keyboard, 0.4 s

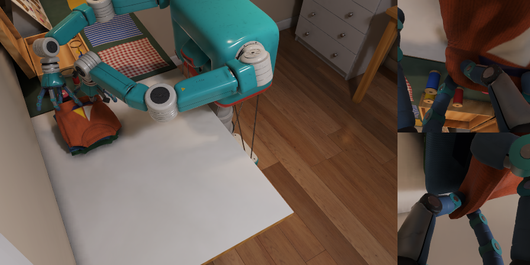R -516 898 892, 10 84 -54, 1 -54 -84, 2, tips 0 -7 123, 82 0 120, 0 9 125, -75 0 122. L -391 898 942, -17 94 29, -7 28 -96, 4, tips 0 4 124, 75 0 122, 0 -13 124, -75 0 122. Base. Camera 982, 0 76 65, 100 0 0

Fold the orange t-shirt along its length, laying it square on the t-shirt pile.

R> a6 f2 w8 e1 x2 L> a4 f2 w3 e1 x4
